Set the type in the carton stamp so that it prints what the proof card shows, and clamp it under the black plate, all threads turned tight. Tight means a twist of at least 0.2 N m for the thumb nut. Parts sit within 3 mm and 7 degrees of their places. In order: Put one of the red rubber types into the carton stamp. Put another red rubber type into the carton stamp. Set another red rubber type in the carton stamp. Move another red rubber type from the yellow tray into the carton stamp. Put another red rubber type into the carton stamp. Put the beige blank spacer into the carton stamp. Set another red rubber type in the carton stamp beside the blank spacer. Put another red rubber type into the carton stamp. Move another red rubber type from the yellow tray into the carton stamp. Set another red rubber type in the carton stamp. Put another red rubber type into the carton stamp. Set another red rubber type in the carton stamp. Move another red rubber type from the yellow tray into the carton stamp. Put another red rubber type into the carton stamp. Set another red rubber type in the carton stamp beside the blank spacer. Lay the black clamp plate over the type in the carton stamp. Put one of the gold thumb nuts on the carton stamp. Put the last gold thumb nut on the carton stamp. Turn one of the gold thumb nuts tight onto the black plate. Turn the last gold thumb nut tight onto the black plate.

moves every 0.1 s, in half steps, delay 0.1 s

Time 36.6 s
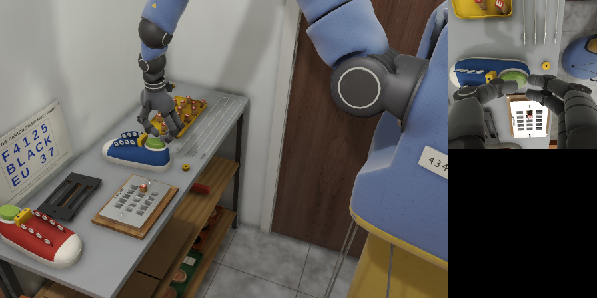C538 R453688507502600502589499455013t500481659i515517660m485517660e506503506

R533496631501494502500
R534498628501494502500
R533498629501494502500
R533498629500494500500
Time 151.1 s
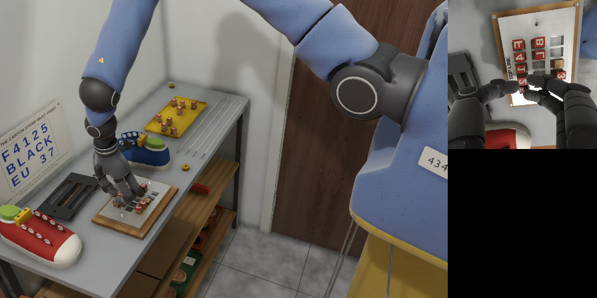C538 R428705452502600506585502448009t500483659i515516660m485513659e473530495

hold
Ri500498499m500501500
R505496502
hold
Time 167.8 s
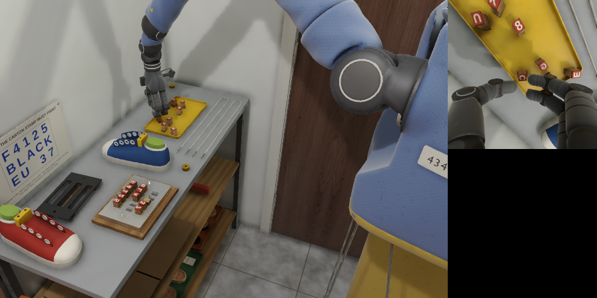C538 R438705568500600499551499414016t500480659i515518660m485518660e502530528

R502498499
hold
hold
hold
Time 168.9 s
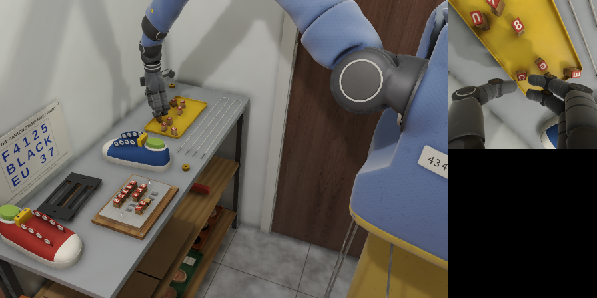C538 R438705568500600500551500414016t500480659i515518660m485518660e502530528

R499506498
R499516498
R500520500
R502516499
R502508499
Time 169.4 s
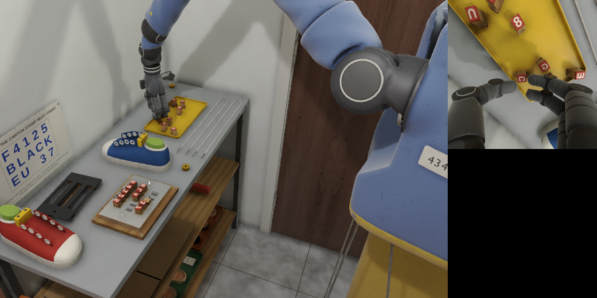C538 R438708568500600499551499414016t500480659i515518660m485518660e500532529

R503502497t500504500i500496500m500497500
R502500499t500503499i500497499m500498499
Rt500503500i500497500m500497500
Rt500503499i500498499m500497499
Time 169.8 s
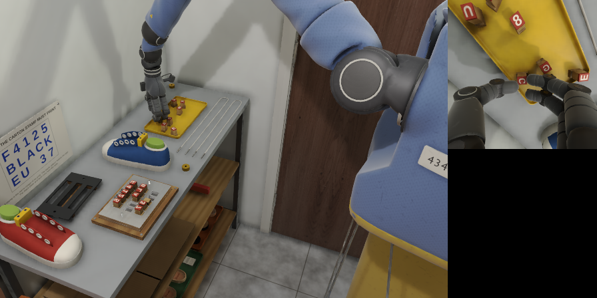C538 R438710568500600499551499414011t500482659i515516660m485516660e500533529

Rt500505497i500496498m500496498
Ri500495497
R501494497t500505497m500497499
R501480497t500504498i500495498m500499500
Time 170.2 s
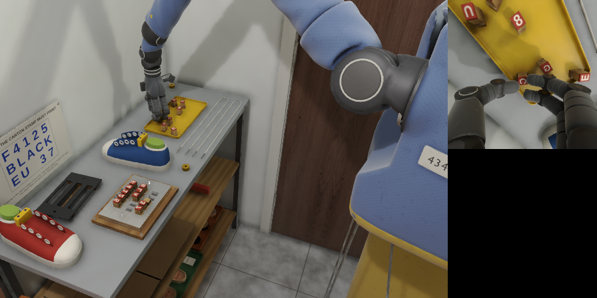C538 R438710568500600499551499414008t500484658i515517660m485512658e500533529

R501460497
R503436497t500502499m500501501
R504418488500498500500i500496498
R502410461502494499500t500501499m500502501
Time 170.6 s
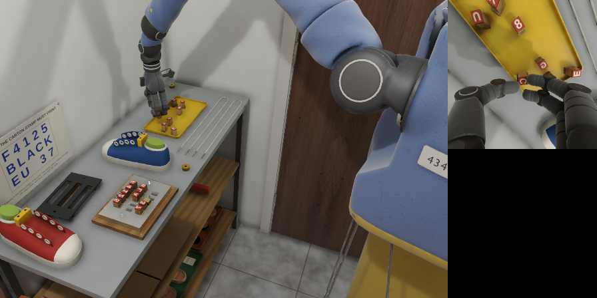C538 R438703568500600500551500414008t500484658i515517660m485511658e502528528

R502412428504490499500i500497499
R500418395506486498500t500501500
R500428371506484498500
R502452360506484498500
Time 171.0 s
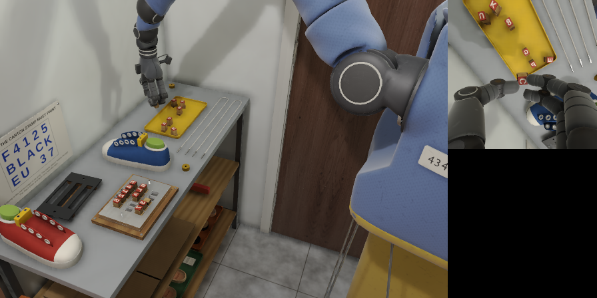C538 R438684554500600503557502418009t500483658i515516660m485513659e508512518

R500474356506482498500t500501499
R500492356506482498500i500498499m500501500
R501498358506482498500e466488446
R503498357506482500500e464490445
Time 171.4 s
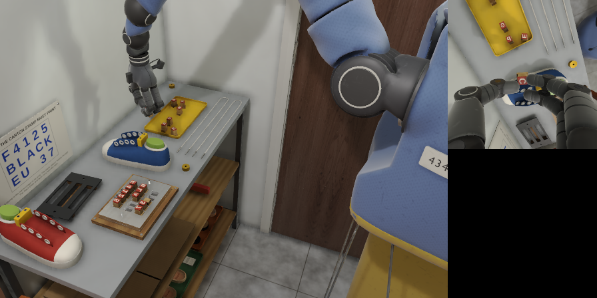C538 R438678524500600508567506426009t500483659i515516660m485513659e507502505

R503496357506482500500e465494447
R504496359504482500500t500502499i500497499e463500448
R505498359504482500500m500499500e465514475
R504496361504482500500e464526497
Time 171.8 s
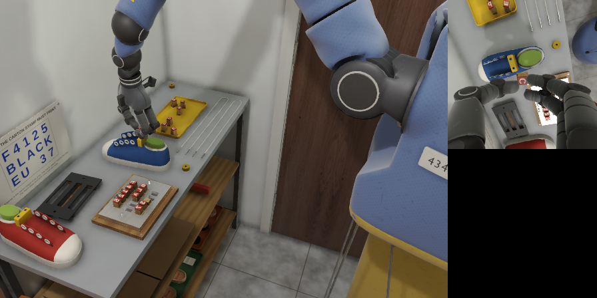C538 R437678494499599513576509436009t500483659i515516660m485514659e500499492

R502498366504484500500e460546518
R504502376504486500500e449548502
R504512387504486500500
R503534407504488500500
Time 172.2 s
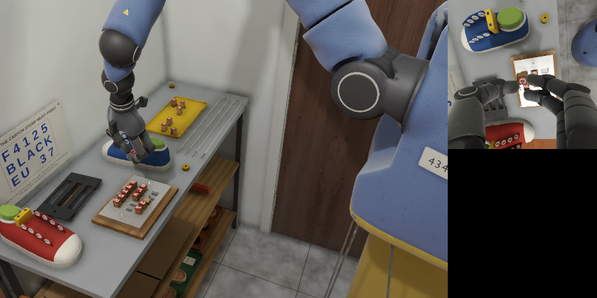C538 R437678465497598517583512446009t500483659i515516661m485513659e493505492

R502556428503490501500
R502568454
R503568475500498500500
R505554490m500501501
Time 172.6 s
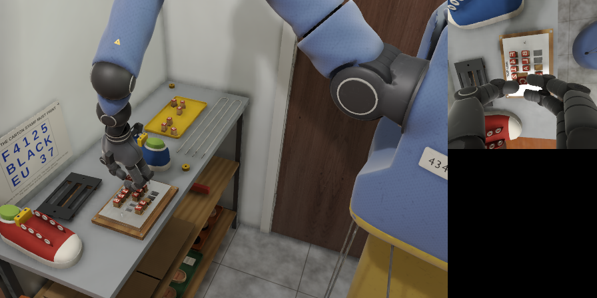C538 R437689449495598520587514452009t500483659i515516661m485513659e479515484

R505532496499498503500e474532495
R504512499e489516498
R504500499t500501500
Ri500498499
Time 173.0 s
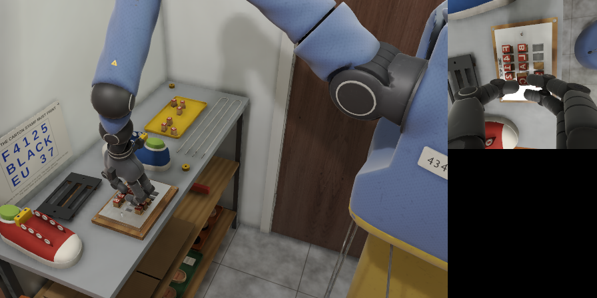C538 R437698448495598520587514453009t500483659i515516661m485514660e473521483

hold
hold
Rt500501499
R503496501
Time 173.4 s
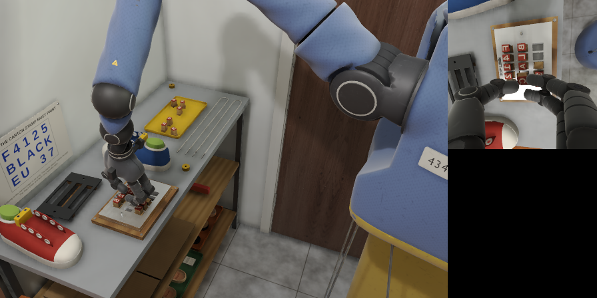C538 R437698448495598520587514453009t500483659i515516660m485514660e473522483

hold
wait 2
R503498501
hold
hold
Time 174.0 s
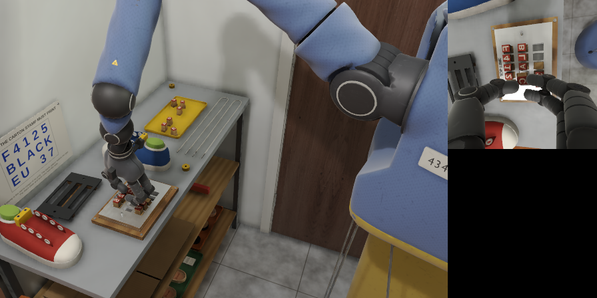C538 R437698448495598520587514453009t500483659i515516660m485514660e473521483

hold
R502508499506502498500
R499520498509504496500
R499522498507504497500
R502516499
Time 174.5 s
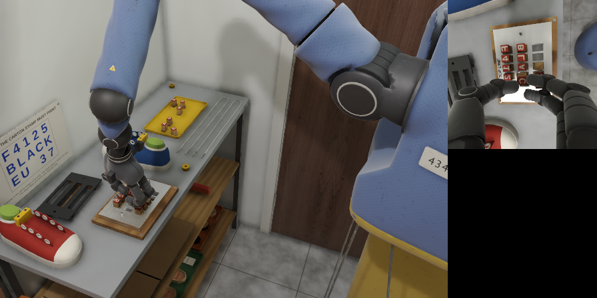C538 R437700448496597523587515452010t500483659i515516660m485514660e470524480

R506510500
R506506498
R505504496
R503504497498500501500
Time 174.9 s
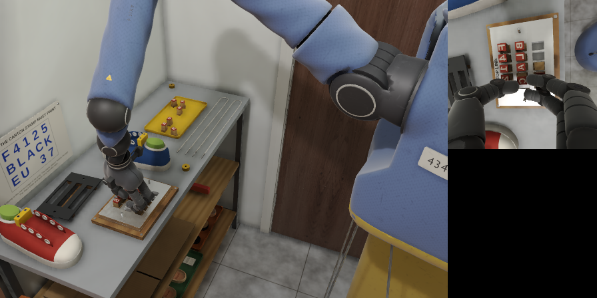C538 R437704448497597525586515452010t500483659i515516660m485514660e468527479

R503504501489500498500
R501502508478500493500
R501500513472500494500
R500500511472500494500
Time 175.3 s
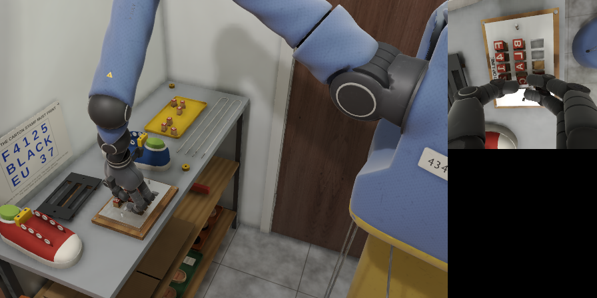C538 R437705448499599517587509451010t500483659i515516660m485514660e470528486

R500500506
hold
R501498497498500501500
hold
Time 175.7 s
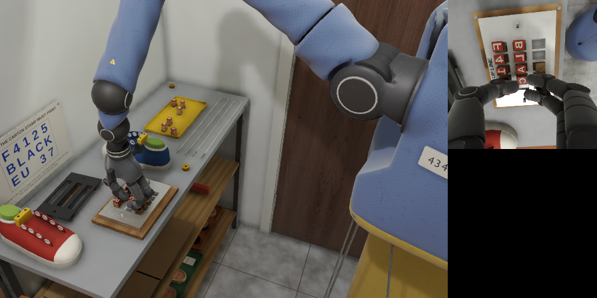C538 R437706449502600505587500450009t500483659i515516660m485514660e474528494

R503496501
hold
hold
Ri500499500
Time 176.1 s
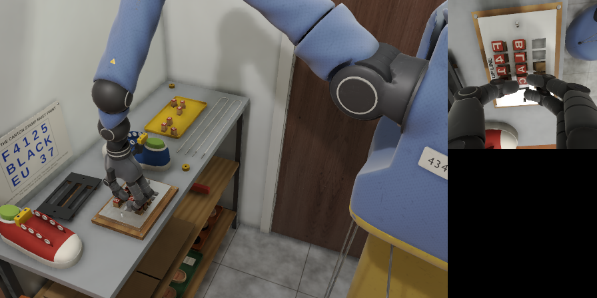C538 R437706449502600504587500450009t500483659i515516660m485514660e475528495

Rt500501500i500499500
Rt500498500i500502500m500502500
Rt500497500i500503500m500503500
Rt500497500
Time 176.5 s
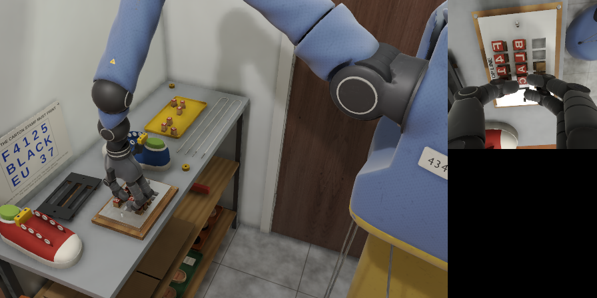C538 R437706448502600504587500450010t500483659i515516661m485514660e475528495

hold
R503488501
R503470503t500499500
R506448515500498500500m500502500
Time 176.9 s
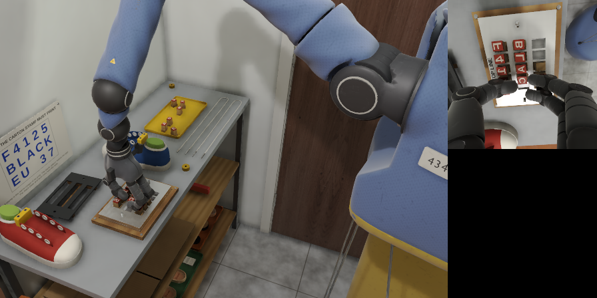C538 R437705449502600504587500450015t500480659i515519661m485517660e475528495

R511428539500496500500t500501500e545440500
R513422572500494500500t500501500i500499499m500501500e563428508
R519428604500492500500e574432521
R521448627500490500500e572450530
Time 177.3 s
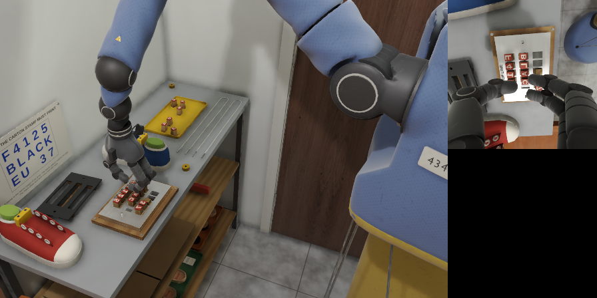C538 R438692457501600504588501453016t500480659i515519661m485518660e486514496

R520474636500490500500e555470532
R521494638499490498500e540486532
R522498641498488501500e535492529
R524498639498488501500
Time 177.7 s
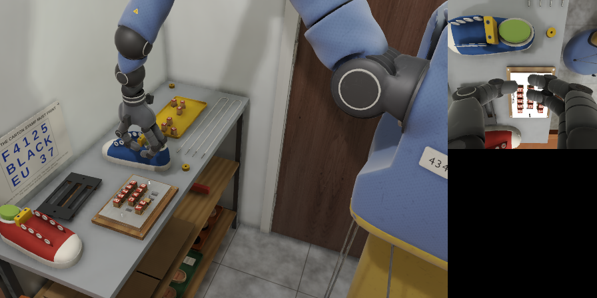C538 R442686485501600503591500459015t500480659i515518660m485518660e500506502

R524496639500490500500
R524498639500490500500
R524498641501488502500
R524498641501488502500
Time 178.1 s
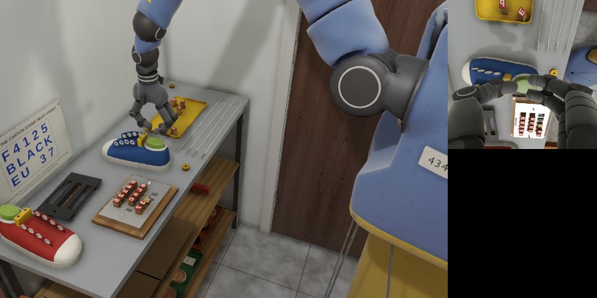C538 R447686514501600501594500467015t500480659i515518660m485518660e507504508

R524498639500490500500
R523498637500490500500
R523498637501490502500
R522498635501488502500
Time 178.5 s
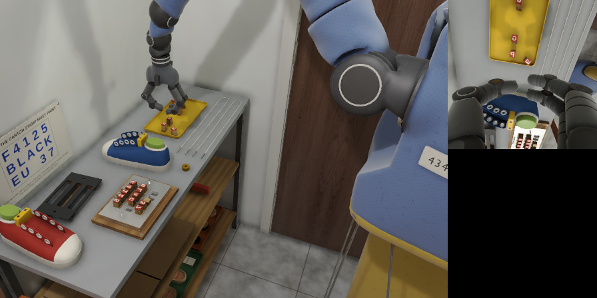C538 R452686544501600500597500475015t500480659i515518660m485518660e511506515

R522498635500488500500
R521500627500490500500
R519504617501492502500
R517518600501492502500
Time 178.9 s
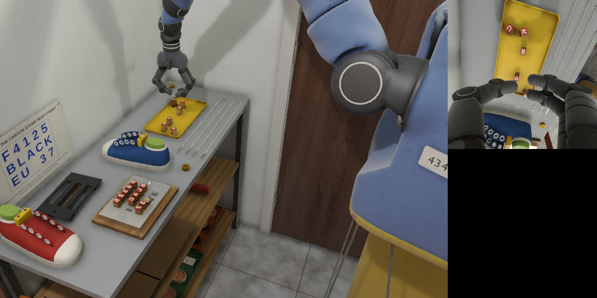C538 R457686573500600499599500483015t500480659i515518660m485518660e512512522

R514538580503494501500
R508560555502496499500
R505570535
R502564516503498501500
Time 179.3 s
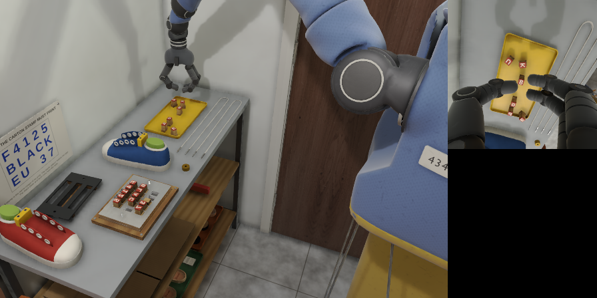C538 R460692590500600499599500488015t500480659i515518660m485518660e510523530

R501544504
R503522497
hold
hold
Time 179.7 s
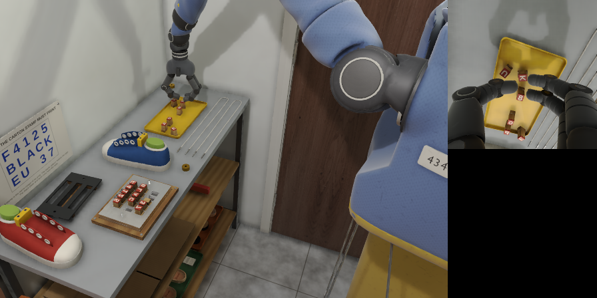C538 R460705594500600499599500489015t500480659i515518660m485518660e507531533

hold
hold
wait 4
R500496496
hold
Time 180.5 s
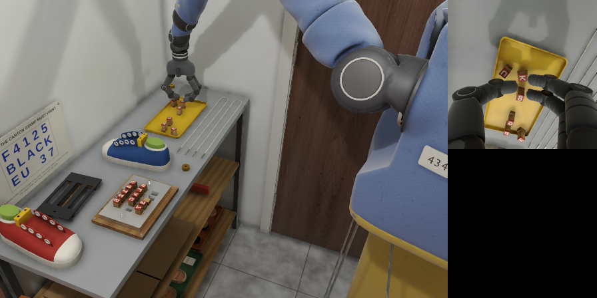C538 R460705594500600500599500489015t500480659i515518660m485518660e507531533

hold
hold
R499506498
R501514497
R501518497
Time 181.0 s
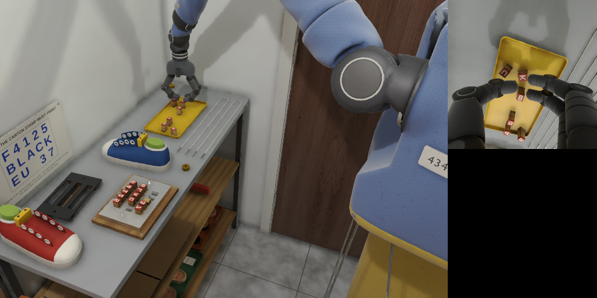C538 R460705594500600500599500489015t500480659i515518660m485518660e507531533

R501514497
R501508497
R501502497t500503500i500497500m500497500
Rt500503499i500498499m500498499
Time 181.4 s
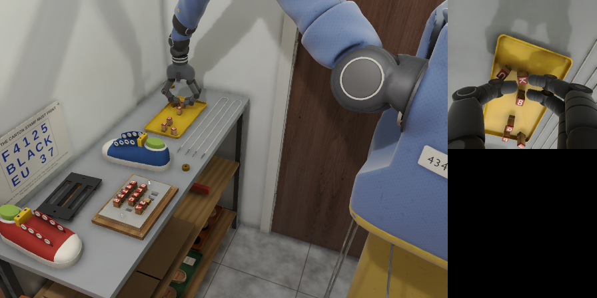C538 R460709593500600500599500489015t500480659i515518660m485518660e505534534

Rt500503500i500497500m500497500
Rt500502499i500498499m500498499
Rt500505497i500496498m500496498
Rt500506496i500494497m500496498
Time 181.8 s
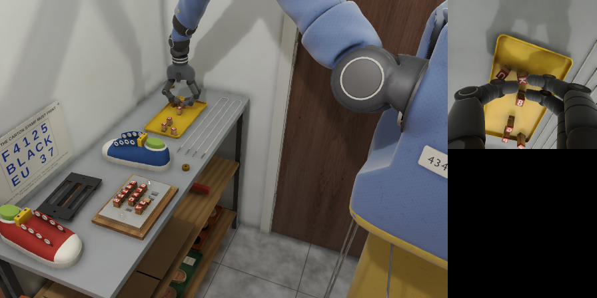C538 R460710593500600500599500489010t500483659i515516660m485515660e505534534

R499494498t500505497
R499482498
R501464497i500494498m500499500
R503442497t500504498
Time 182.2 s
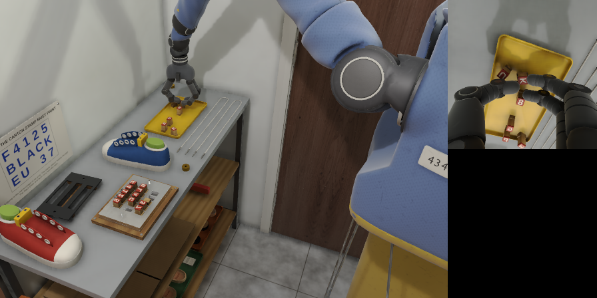C538 R460708593500600500599500489008t500484658i515517660m485512658e506533534

R502424489t500503499i500495498m500501501
R496416467500502500500
R492418441501504502500t500502499i500496498m500502501
R488424408503508501500t500501499
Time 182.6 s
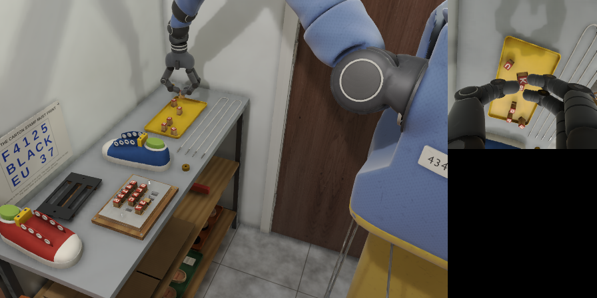C538 R460694591499600500599501489008t500484658i515517661m485512658e510522529

R483434384503510501500t500501500m500502501
R482456370503510501500i500497499
R480480366503508503500t500501500e500468466
R480494366503508503500t500501499e494482472
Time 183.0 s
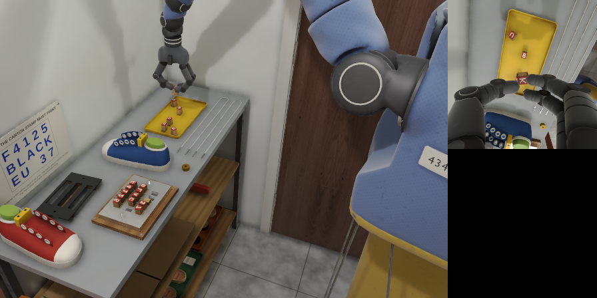C538 R456681568498600503598503482009t500483659i515516660m485514659e514506517

R480498366503510501500
R480498366503510501500
R480496366503510503500
R482496365503510503500t500502499
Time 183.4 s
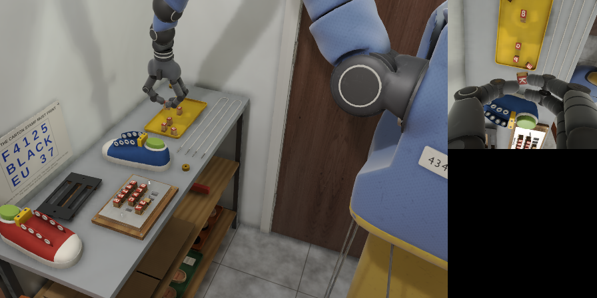C538 R451681540496600507597505476009t500483659i515516660m485514659e513501509

R482496365503510503500
R480496366503510501500
R480498366503510501500i500497498
R481498368505510502500
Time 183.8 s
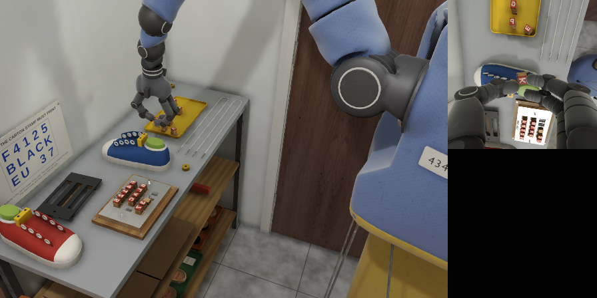C538 R447681512495599510595508468009t500483659i515516660m485514659e509498501

R483498367505510502500e449510456
R482496365503510501500e446514450
R483498367503510501500e449530479
R483498374503508503500e449544500
